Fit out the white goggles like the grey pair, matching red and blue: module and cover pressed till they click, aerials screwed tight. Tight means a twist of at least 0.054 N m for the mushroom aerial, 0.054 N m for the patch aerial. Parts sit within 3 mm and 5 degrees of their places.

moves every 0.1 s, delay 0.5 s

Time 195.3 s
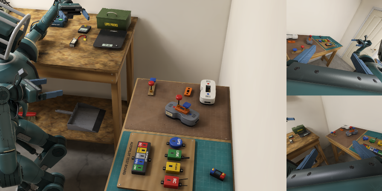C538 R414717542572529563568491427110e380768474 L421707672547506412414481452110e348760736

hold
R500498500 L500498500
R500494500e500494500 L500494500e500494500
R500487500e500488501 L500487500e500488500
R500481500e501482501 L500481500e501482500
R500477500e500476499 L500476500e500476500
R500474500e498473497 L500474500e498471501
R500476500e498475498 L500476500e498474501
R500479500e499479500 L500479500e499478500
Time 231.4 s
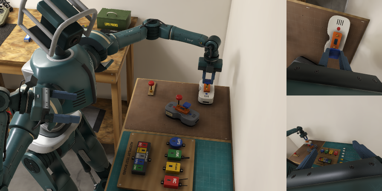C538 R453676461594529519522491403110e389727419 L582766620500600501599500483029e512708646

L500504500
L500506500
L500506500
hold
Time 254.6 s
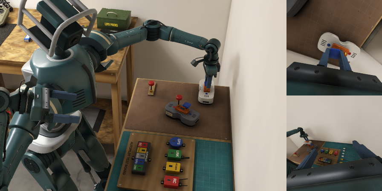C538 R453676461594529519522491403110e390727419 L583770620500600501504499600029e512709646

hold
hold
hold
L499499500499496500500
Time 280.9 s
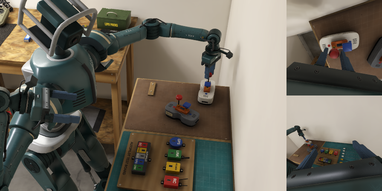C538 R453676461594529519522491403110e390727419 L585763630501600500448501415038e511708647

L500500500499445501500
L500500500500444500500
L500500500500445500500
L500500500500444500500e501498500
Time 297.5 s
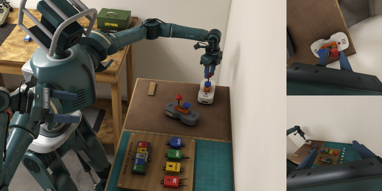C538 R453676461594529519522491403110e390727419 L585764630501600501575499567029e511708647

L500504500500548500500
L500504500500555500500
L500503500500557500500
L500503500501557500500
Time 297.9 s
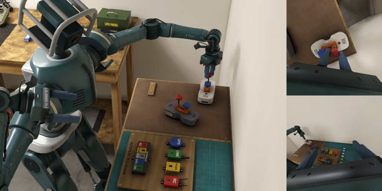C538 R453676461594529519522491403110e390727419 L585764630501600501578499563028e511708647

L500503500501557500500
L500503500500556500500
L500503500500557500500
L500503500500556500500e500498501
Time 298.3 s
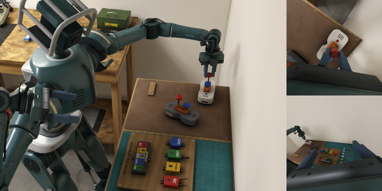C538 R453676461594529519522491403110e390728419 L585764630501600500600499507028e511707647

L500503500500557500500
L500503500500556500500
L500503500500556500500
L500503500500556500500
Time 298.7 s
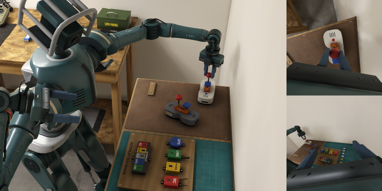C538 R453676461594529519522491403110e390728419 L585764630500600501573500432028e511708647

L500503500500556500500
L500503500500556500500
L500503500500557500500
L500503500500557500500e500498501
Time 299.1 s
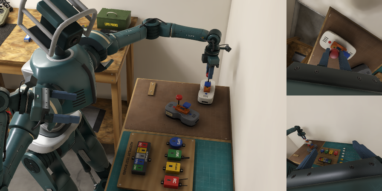C538 R453676461594529519522491403110e390727419 L585764630500600501501501400028e511707647

L500503500500557500500
L500503500500556500500
L500503500500556500500
L500503500500556500500
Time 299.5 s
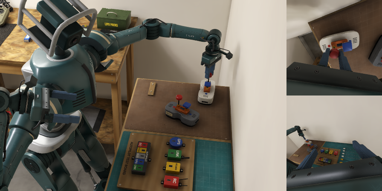C538 R453676461594529519522491403110e390727419 L585764630500600501428501431028e511708647

L500503500500556500500
L500503500500556500500
L500503500500557500500
L500503500500557500500
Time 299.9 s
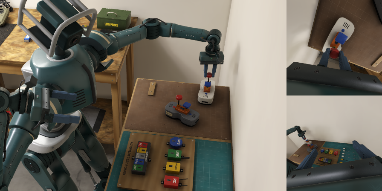C538 R453676461594529519522491403110e390727419 L585764630500600501400500506028e511707647

L500503500500553500500e500498501
L500503500500534500500
hold
hold
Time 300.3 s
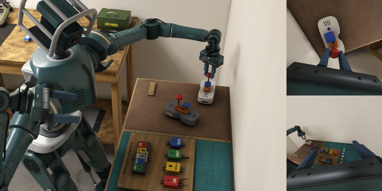C538 R453676461594529519522491403110e390727419 L585764630500600501436500577028e511708647

hold
L500503500500500500510
hold
hold
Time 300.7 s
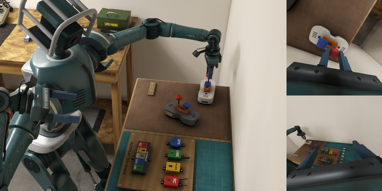C538 R453676461594529519522491403110e390727419 L585764630501600501499499600028e511707647

hold
L500499500500496500500
L500498500500489500500
L500497500500475500500
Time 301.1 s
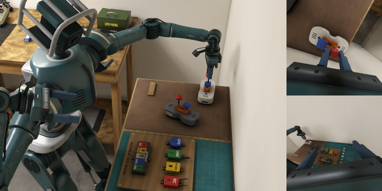C538 R453676461594529519522491403110e390727419 L585764630501600501501499600033e511707647

L500498500499459500500
L500499500499449500500
L500501500500445500500
L500501500500444500500
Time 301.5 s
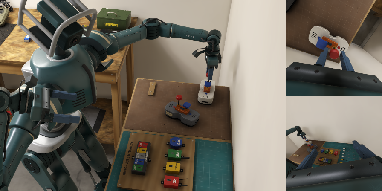C538 R453676461594529519522491403110e390727419 L585764630500600501497499600038e511707647

L500500499500444500500
L500500500500444500500
L500500500500445500500e501497500
L500500500499444500500
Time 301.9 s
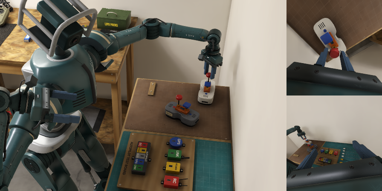C538 R453676461594529519522491403110e390727419 L585763630501600500440500580038e511707647

L500500500499444500500
L500501500500445501500
L500500500500445500500
L500500500500445500500
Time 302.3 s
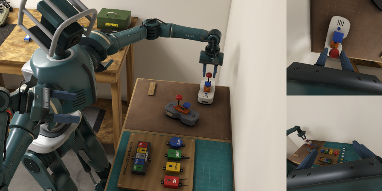C538 R453676461594529519522491403110e390727419 L585764630501600501401500510038e511708647

L500500501500444500500
L500500500500444500500
L500500500500444500500
L500500500500444500500e501497501
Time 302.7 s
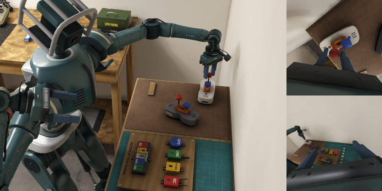C538 R453676461594529519522491403110e390728419 L585764630500600501424501435038e511707647

L500500500500445500500
L500499499499444500500
L500500500499444500500
L500500500500445500500
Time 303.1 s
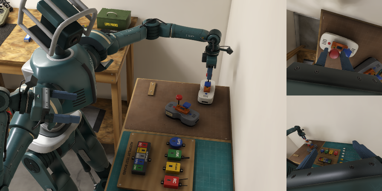C538 R453676461594529519522491403110e390727419 L585764630500600501496501400038e511708647

L500500500500445501500
L500500500500444501500
L500500500500444500500
L500500500500444500500e500498501
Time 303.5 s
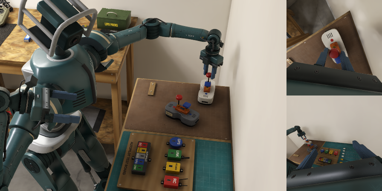C538 R453676461594529519522491403110e390727419 L585764630501600500570500429038e511707647

L500500500500444500500
L500500500500456500500
L500500500500478500500
hold
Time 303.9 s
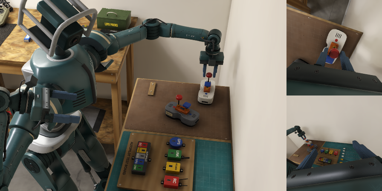C538 R453676461594529519522491403110e390727419 L585764630500600501600500502038e511708647

hold
L500500500500500500486
hold
hold
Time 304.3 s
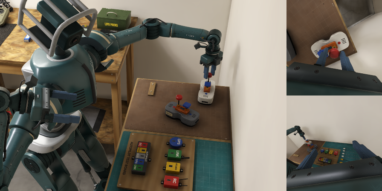C538 R453676461594529519522491403110e390727419 L585764630501600501576499565038e511707647

hold
L500502500500505500500
L500506500500512500494
L500507500500525500500
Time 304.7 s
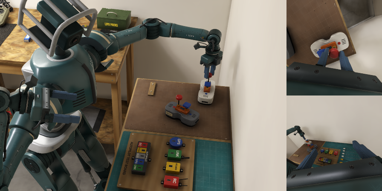C538 R453676461594529519522491403110e390727419 L585764630501600501575499567029e511707647

L500507500500540500500
L500507500500550501500
L500507500500553501500
L500507500501555500500
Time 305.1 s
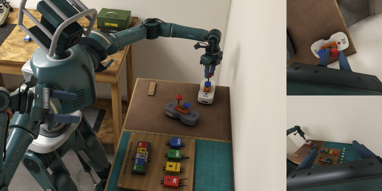C538 R453676461594529519522491403110e390727419 L585764630501600501578499563028e511707647

L500507500501555500500e500499501
L500507500500554500500e500497501
L500507500500554501500
L500507500501554501500
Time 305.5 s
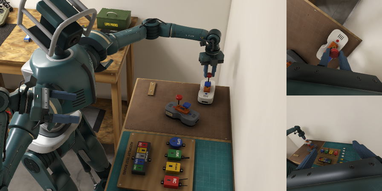C538 R453676461594529519522491403110e390727419 L585764630501600500600499509028e511708647

L500507500501554500500
L500507500500554500500
L500507500500555500500
L500507500500555500500
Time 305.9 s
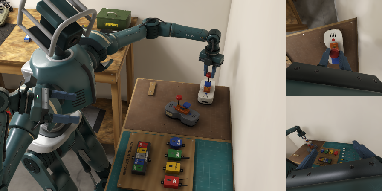C538 R453676461594529519522491403110e390727419 L585764630501600500577499436028e511707647

L500507500501555501500
L500507500501555501500
L500507500501554500500
L500507500500554500500
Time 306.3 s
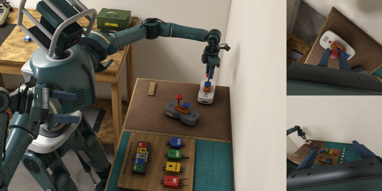C538 R453676461594529519522491403110e390727419 L585764630501600501509500400028e511707647

L500507500500554501500
L500507500501555501500
L500507500501555500500e500498501
L500507500500554500500
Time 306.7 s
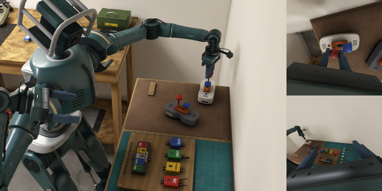C538 R453676461594529519522491403110e390727419 L585764630501600501436501424028e511708647

L500507500500554501500
L500506500501554500500
L500506500500555500500
L500506500500555501500
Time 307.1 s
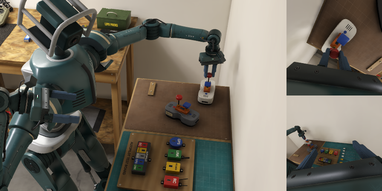C538 R453676461594529519522491403110e390727419 L585764630501600501400501491028e511708647

L500506500501555500500
L500506500501543500500
L500506500500522501500
hold
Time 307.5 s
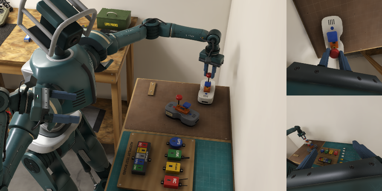C538 R453676461594529519522491403110e390727419 L585764630501600501423501564028e511707647

hold
L499503501
L499500501501501500515
hold
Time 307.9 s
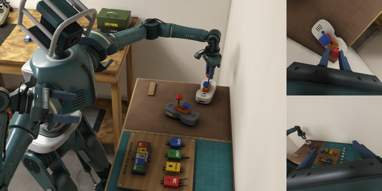C538 R453676461594529519522491403110e390727419 L585764630501600500479500598028e511708647

hold
hold
L500498500500500501527
L500485500
L500471500500499499500
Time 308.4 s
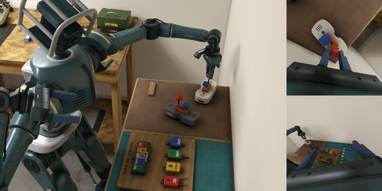C538 R453676461594529519522491403110e390727419 L585764630501600501481500598028e511708647

L498464499500493496500
L495465499501486492500
L493473498501481489500
L492480498500478487500
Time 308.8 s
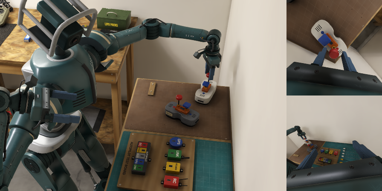C538 R453676461594529519522491403110e390727419 L585764630500600501481499598051e511708647

L492485498499477487500
L492486498498476486500
L492487498497476486500
L492487498496477486500
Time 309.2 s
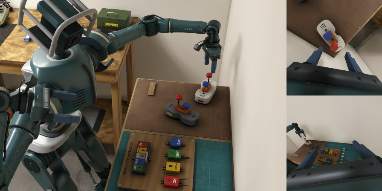C538 R453676461594529519522491403110e390727419 L584750630506600502471500596070e508704650

L493487499495479486500
L494489499495483488500
L496494499497490493500
hold
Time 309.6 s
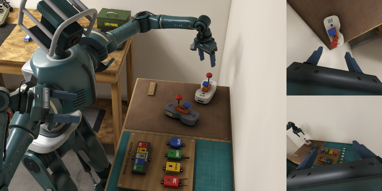C538 R453676461594529519522491403110e390727419 L581743629525597506442509581070e500704658

hold
hold
hold
hold
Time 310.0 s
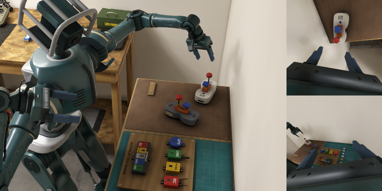C538 R453676461594529519522491403110e390727419 L578737628542590510425528560070e493705663

hold
hold
hold
hold
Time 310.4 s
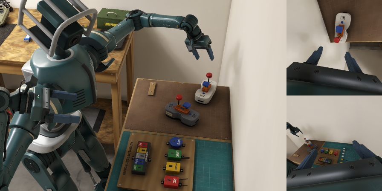C538 R453676461594529519522491403110e390727419 L577737628543590511423530557070e492705663

hold
hold
hold
hold
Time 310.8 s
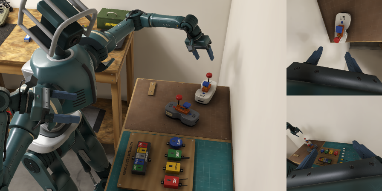C538 R453676461594529519522491403110e390727419 L577737628543590511423530557070e492705663

hold
hold
hold
hold
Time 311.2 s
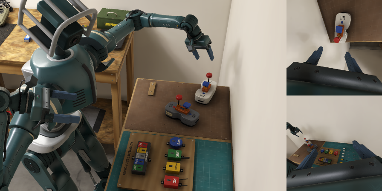C538 R453676461594529519522491403110e390727419 L577737628543590511423530557070e492705663

done
